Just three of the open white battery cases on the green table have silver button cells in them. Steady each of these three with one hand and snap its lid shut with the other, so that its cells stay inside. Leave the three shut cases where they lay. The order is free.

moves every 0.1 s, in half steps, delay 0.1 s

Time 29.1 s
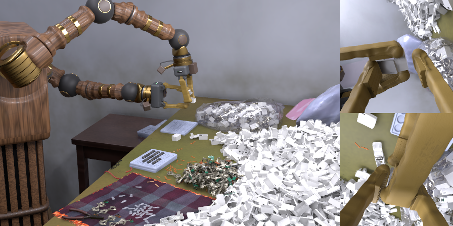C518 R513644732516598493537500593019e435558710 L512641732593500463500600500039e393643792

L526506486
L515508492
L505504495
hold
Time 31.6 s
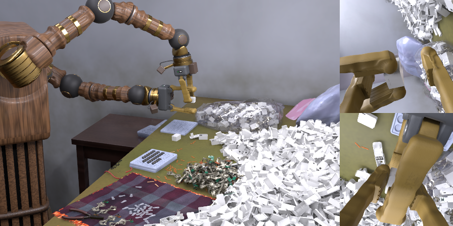C518 R513644732516598493537500593019e435557710 L517643730593500463500600500064e396642784

L494494501
L485494506
R496498499 L469494511
R505498493 L445496522
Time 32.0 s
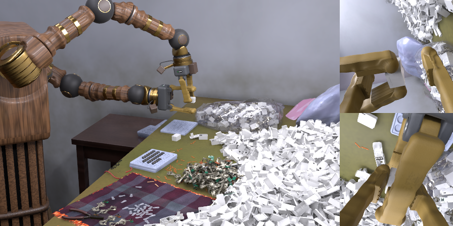C518 R513644732516598493536500593019e435557710 L516643731593500463500600500064e396642786

R516500487500498500500 L422498530e460532559
R528502474500484500500 L406510536e445544563
R535508462500470500500 L404524535500500500460e437548554
R535510450502460500500 L421538526
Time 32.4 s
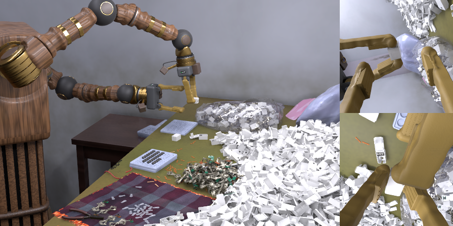C518 R517644729516599494530501595019e438560707 L503644736593500463499600500063e387649797

R532514445502454498500 L442546519
R528516441502452498500 L463542512
R523518440500452498500 L479532505
R521518438500452500500
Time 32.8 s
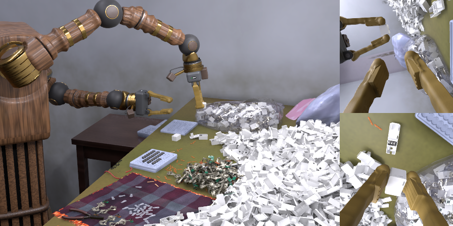C518 R523647720518598499504500600019e443560699 L496651739593500463500600500024e379655799

R517520437500452500500
R515522435500452500500 L496500499
R513522435500452500500
R513524437500452500500
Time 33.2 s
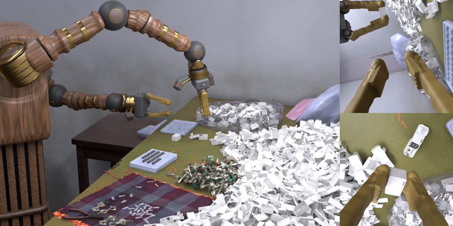C518 R526650712517599503481500598019e447560691 L495652739593500463500600500024e378656799

R513528439500452500500
R511532442500452498500
R510538444500452498500
R506544448500452500500
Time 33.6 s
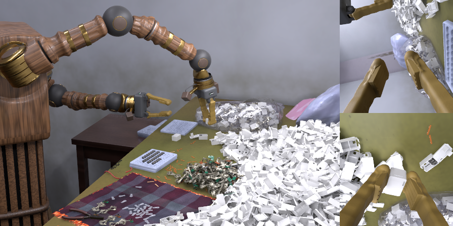C518 R529656701515598508452500588019e452564679 L495652739593500463500600500024e378656799

R506548457500452500500
R503554465500452500500
R500558474500454498500
R497560482500462498500
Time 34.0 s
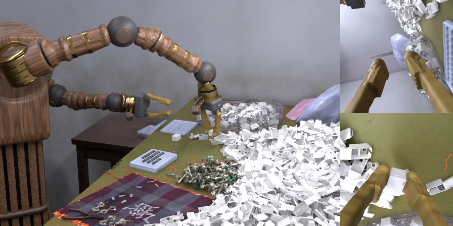C518 R531663696512599512433500574019e455570674 L495652739593500463500600500024e378656799

R496556488500470498500
R493544493500482500500
R491528495500490500510
R491514497500496500509
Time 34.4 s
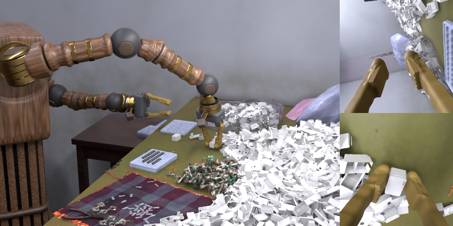C518 R531672694511599514422500562019e458578671 L495653739593500463500600500024e378656799

hold
hold
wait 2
R491484497
R489468496500504500500
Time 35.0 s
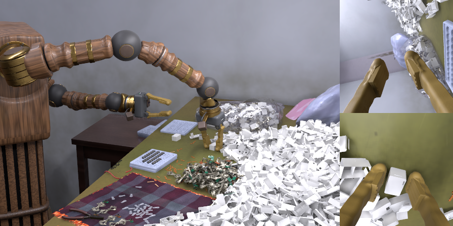C518 R531674694510599514421500561028e458580671 L495652739593500463500600500024e378656799

R487450496500514500500
R484442500500526500500
R478446515500538498500
R474454530500546498500
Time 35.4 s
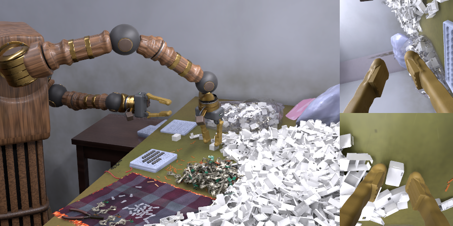C518 R530667694511598513427500568028e456571672 L495652739593500463500600500024e378656799

R470468543500550500500
R469478551500552500500
R468488555500552500500e490514582
R468494557500552500500
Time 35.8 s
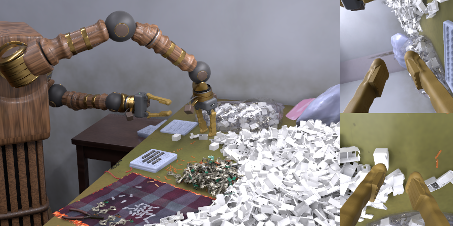C518 R526662700514598510445500584028e453566677 L495652739593500463500600500024e378656799

R468498559500552500500
R470500559500552500500
R470502559500552500500
R470502557500550500500
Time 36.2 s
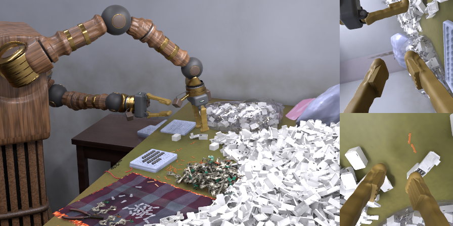C518 R522662710516599505472500596028e449563690 L495652739593500463500600500024e378656799

R473502549500544500500
R477500538500534500500
R485500522500522498500
R489500510
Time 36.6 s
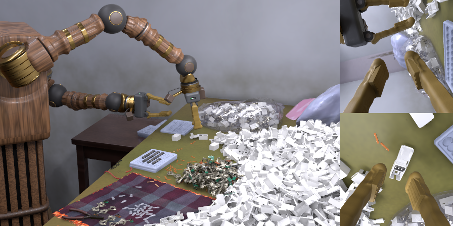C518 R518663718517599500497500600028e445564700 L495652739593500463500600500024e378656799

hold
hold
hold
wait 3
R495496497
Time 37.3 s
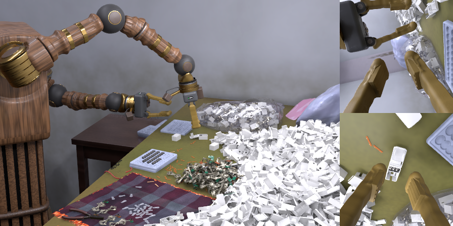C518 R518663720518598499501500600028e444564702 L495652739593500463500600500024e378656799

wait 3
R502506498
R508516497
R514532496
R518542495500502500500
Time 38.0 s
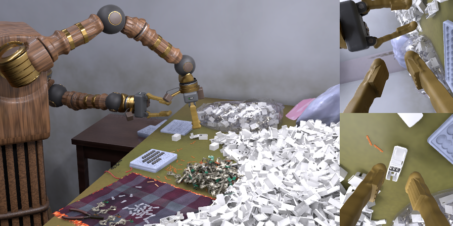C518 R519664719518598499501500600028e445567701 L495652739593500463500600500024e378656799

R516546496
R512542496
R506530497502500500500
R500518498
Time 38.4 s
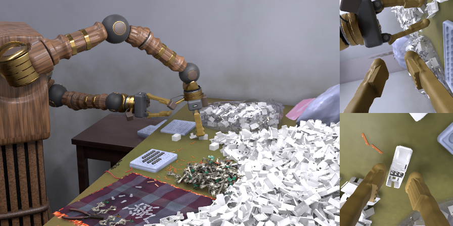C518 R522671719517599499502501600028e448573701 L495653739593500463500600500024e378656799

hold
R496502499
hold
R495498497500500500486
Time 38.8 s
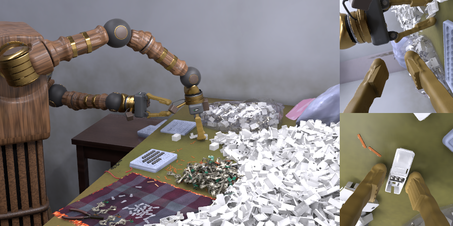C518 R522674719517599500502500600028e449576701 L495652739593500463500600500024e378656799

hold
R493498497
hold
hold
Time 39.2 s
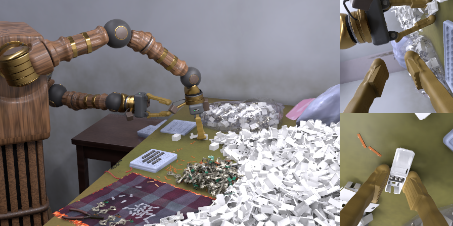C518 R523674719517599500502500600019e449576701 L495652739593500463500600500024e378656799

R494498499500500500494
hold
hold
hold
R493490497
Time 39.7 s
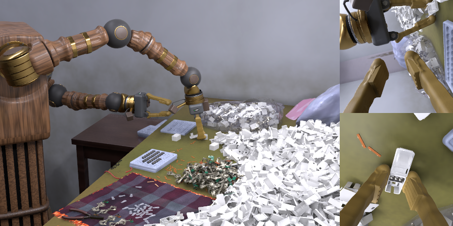C518 R523674719517599499502500600019e449576701 L495652739593500463500600500024e378656799

R493478497
R496454499500506500500
R494430501500514498500
R493406507500524500500
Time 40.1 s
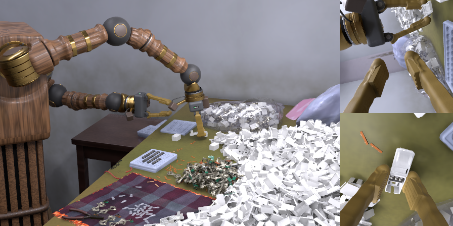C518 R523670719517599499504500600019e448574701 L495652739593500463500600500024e378656799

R488390516500530500500 L498498498
R483384535500534500500 L507498495
R475390548500536500500 L517500491
R458414555500534500500 L534498485
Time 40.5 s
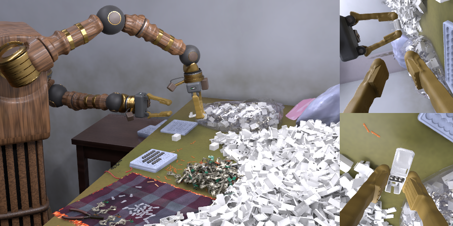C518 R521651724517598496522500597019e442564705 L497653738593500463500600500024e379656798

R447442548500530500500 L544500481
R447468536500522500500 L542498482
R457484523 L530498485
R471494510 L515500492
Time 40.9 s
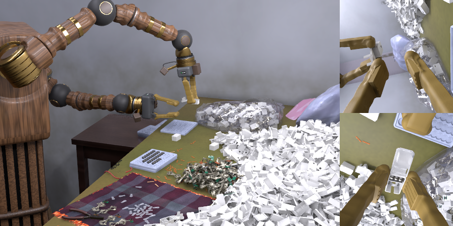C518 R515644730516598493535501594019e436559710 L503653736593500463500600500024e383654793

hold
hold
hold
L498496500
hold
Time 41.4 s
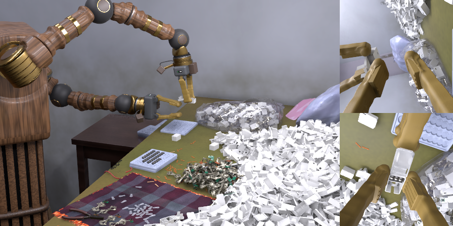C518 R513644732516598493536501593019e434558711 L504653735593500463500600500024e385653791

L500492498502500500504
L502486498
L502476498500500500512
L500468498
L498460498500500498507
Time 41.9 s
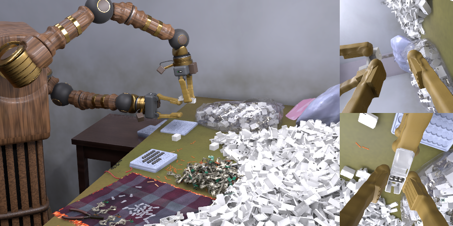C518 R513644732516598493536501593019e434558711 L505652735593500463500600500036e386652791

L502454498
L509454495
L521454491
L530462485
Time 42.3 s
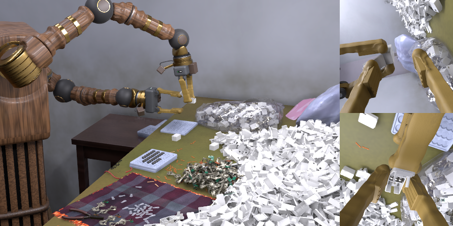C518 R513644732516598493536501593019e434558711 L506646734593500463500600500043e388649794

L540476482
L542490482500500500496
L542500484
L532504485500500500487
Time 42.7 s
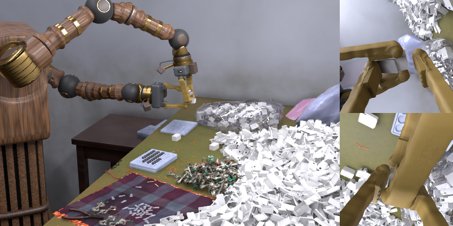C518 R513644732516598493536501593019e434558711 L512641732593500463500600500043e394644790

L521506489
L511506494
R494498499
L498498500
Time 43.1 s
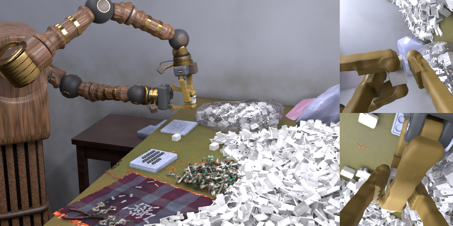C518 R513644731516598493536501593019e434558711 L517643730593499463500600500030e396642784

hold
L494494501500500500479
hold
hold
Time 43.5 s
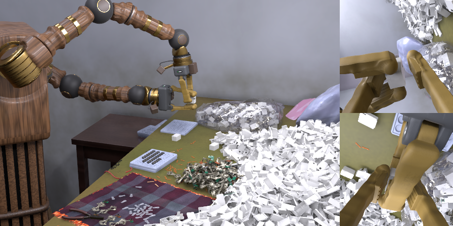C518 R513644732516598493536501593019e434558711 L517643730593500463500600500028e396642783

hold
hold
hold
L494496501502498500493
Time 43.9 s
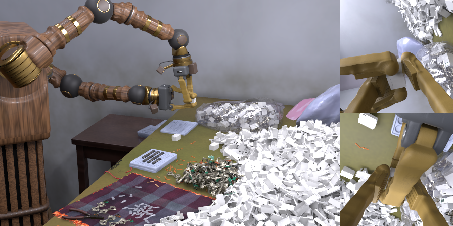C518 R512644732516598493536501593019e434558711 L518643730593500463500600500015e397642783

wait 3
R495496497500502500500
hold
hold
L494496503500500498500
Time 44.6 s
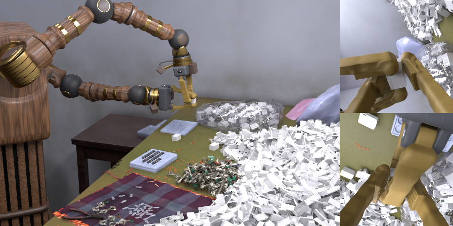C518 R512644731516599493536500593019e434558711 L518643730593500463500600500015e397642783

hold
hold
hold
hold
L494494503500498500540
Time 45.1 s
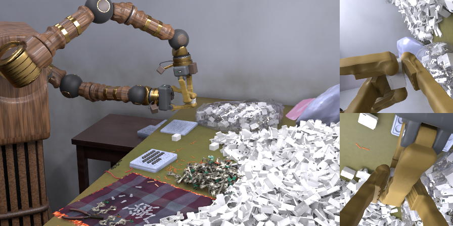C518 R512644731516598493537501593019e434558711 L518643730593500463500600500015e397642783

L494494503500498500540
L494494503500500500540
L494494501500500498530
hold
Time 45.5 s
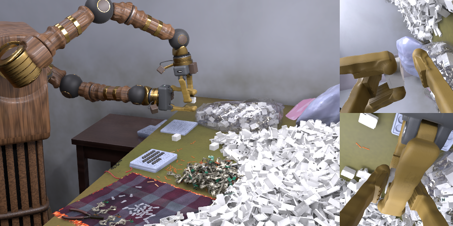C518 R513643731516598493537501593019e434558711 L517643730593500463500600500062e396642783

hold
L490494503
L481494509
R501498496 L460494518
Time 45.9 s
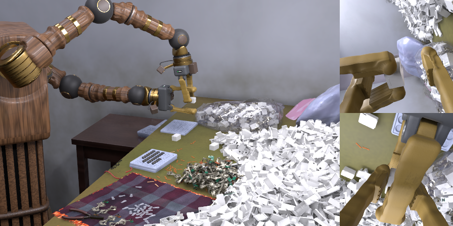C518 R513644731516599493537501593019e434558711 L517643730593499463500600500064e396642783

R513498492 L431496528
R529510477502492500500 L412504533
R544528459502482500500 L402518537
R546556443502470500500 L412532531
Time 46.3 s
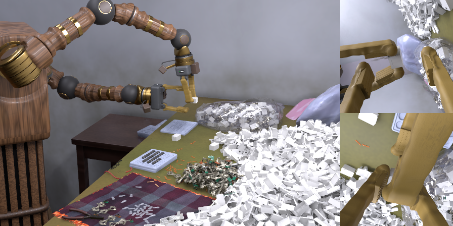C518 R516644730516599494535500594019e438561708 L507643734593500463500600500064e389648796

R535584436500462498500 L431544525
R520602444500460498500 L452544515500500500500
R506606461500462498500 L471536510
R498598476500470498500 L482524505
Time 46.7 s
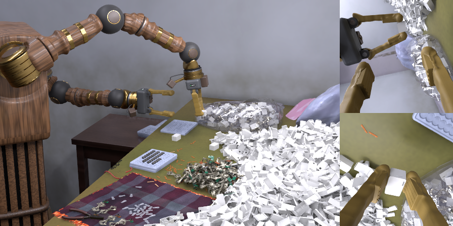C518 R522658721517599497516500599019e445568702 L496650738593500463500600500064e380655799

R496584486500478498500
R495564493500486500500
R495542497502492500500
R494524499502496500510
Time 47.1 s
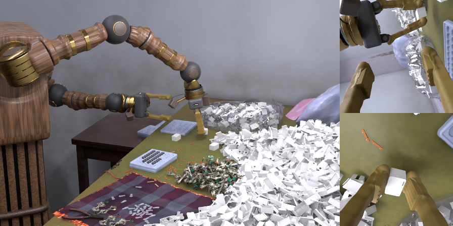C518 R523671719517599499503501600019e449575701 L495653739593500463500600500064e379656799

R494510499502498500509
hold
hold
hold
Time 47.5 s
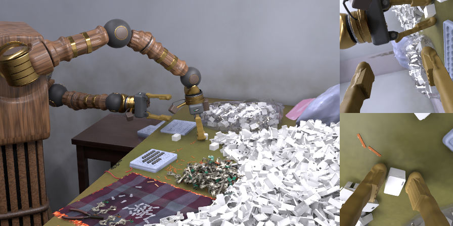C518 R523674719517599500502500600028e449576700 L495653739593500463500600500064e379656799

R493498497
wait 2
R493486497
R490472498
R484444498
R476418500500500498540
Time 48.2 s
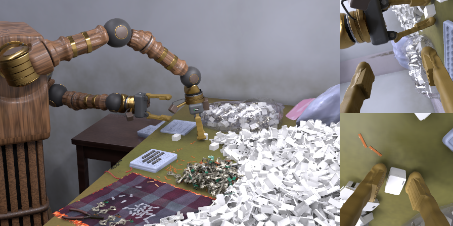C518 R522672719517599500502500600028e449575700 L495653739593500463500600500064e379656799

R459402498500500498540
R443398498500500500540
R435412498500500500535
R435430498
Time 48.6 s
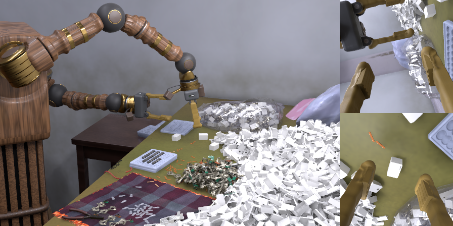C518 R518659719518598500502500600065e443561701 L495652739593500463500600500064e379656799

R447454498
R459470498
R475484498
hold
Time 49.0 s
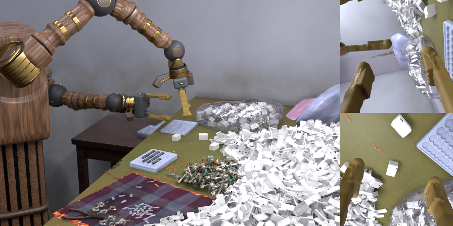C518 R509650719518598500502500600080e436550701 L495652739593500463500600500064e379656799

hold
hold
hold
hold
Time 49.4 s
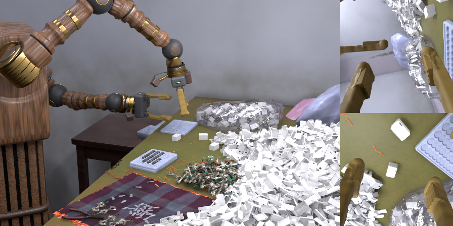C518 R508649719518598500502500600080e435549701 L495653739593500463500600500064e379656799

R496498499
hold
hold
hold
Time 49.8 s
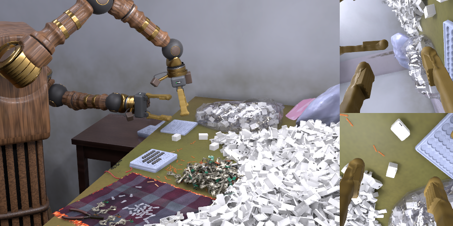C518 R508649719518598500502500600080e435549701 L495653739593500463500600500064e379656799

hold
hold
hold
hold
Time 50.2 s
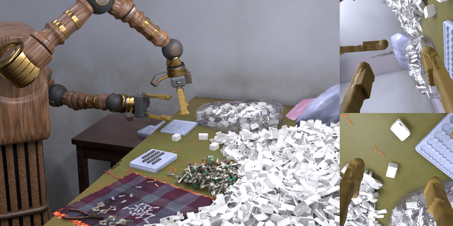C518 R508649719518598500502500600080e435549701 L495653739593500463500600500064e379656799

done
